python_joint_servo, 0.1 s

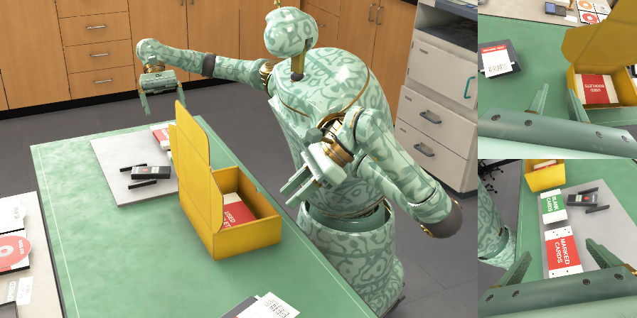R joints 98 62 -50 101 -89 107 -87, 557 -228 872, -8 72 -69, 99 11 0, 106. L joints 150 113 -71 130 -114 114 -23, 419 459 953, 69 -8 -72, -11 -99 1, 36. Torso joints 58. Base. Camera 801 1321 1582, -26 -83 -50, -95 30 0
right.servo_j([1.715, 1.077, -0.878, 1.761, -1.554, 1.871, -1.516])
right.gripper.move(0.106)
left.servo_j([2.617, 1.967, -1.232, 2.273, -1.988, 1.997, -0.400])
left.gripper.move(0.036)
torso.move(0.058)
base.move(0.000, 0.000, 0.000)

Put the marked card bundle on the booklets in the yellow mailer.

right.servo_j([1.675, 1.067, -0.881, 1.786, -1.560, 1.820, -1.492])
left.servo_j([2.617, 1.966, -1.232, 2.272, -1.989, 1.997, -0.400])
